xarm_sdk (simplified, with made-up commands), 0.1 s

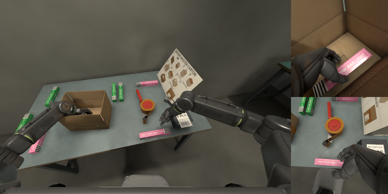R 415 -91 149, -50 53 -68, 75 -12 -65, 40, tips 13 13 105, 18 65 105, 4 65 105, -10 66 102, -23 68 91. L 480 379 47, -36 -27 -89, -93 6 36, 52, tips 13 -7 105, 17 -71 105, 3 -71 106, -10 -72 102, -23 -74 92. Base. Head 0 50. Camera 131 1 705, 64 0 -77, 0 -100 0
right.set_servo_cartesian([415.3, -91.2, 149.3, -136.6, -19.6, 63.3])
right.set_gripper_position(420)
right.move_thumb(12.8, 13.0, 104.7)
right.move_index(18.0, 65.5, 105.3)
right.move_middle(3.5, 65.4, 105.2)
right.move_ring(-10.2, 65.8, 102.3)
right.move_little(-22.9, 68.2, 91.4)
left.set_servo_cartesian([480.4, 379.4, 47.1, 158.2, -15.6, -87.5])
left.set_gripper_position(545)
left.move_thumb(12.6, -6.9, 105.1)
left.move_index(17.2, -71.2, 105.4)
left.move_middle(2.9, -71.1, 105.6)
left.move_ring(-10.4, -71.8, 101.9)
left.move_little(-23.1, -73.7, 91.7)
base.move(0.0, 0.0, 0.0)
head.move(-0.1, 49.9)

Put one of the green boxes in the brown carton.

right.set_servo_cartesian([415.3, -91.1, 149.4, -136.6, -19.6, 63.3])
right.set_gripper_position(414)
right.move_thumb(13.2, 12.9, 105.0)
right.move_index(18.0, 65.3, 105.2)
right.move_middle(3.5, 65.3, 105.2)
right.move_ring(-10.3, 66.0, 102.3)
right.move_little(-22.8, 68.1, 91.4)
left.set_servo_cartesian([483.9, 380.0, 84.2, 158.2, -15.6, -87.6])
left.set_gripper_position(593)
left.move_thumb(12.6, -5.3, 105.1)
left.move_index(17.2, -73.6, 105.3)
left.move_middle(2.9, -73.5, 105.5)
left.move_ring(-10.4, -73.8, 101.8)
left.move_little(-22.9, -73.8, 91.7)
base.move(0.0, 0.2, 0.0)
